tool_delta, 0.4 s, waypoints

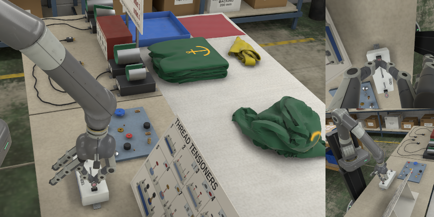R -167 899 867, -10 100 -1, -99 -10 -9, 0, tips 0 -12 176, 30 117 164, 0 8 178, -30 117 164. Base. Camera 1872, 3 59 81, 100 -5 0

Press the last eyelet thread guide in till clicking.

R500500502500503474500t500503499i500496503m500495498r500494504 B500500500
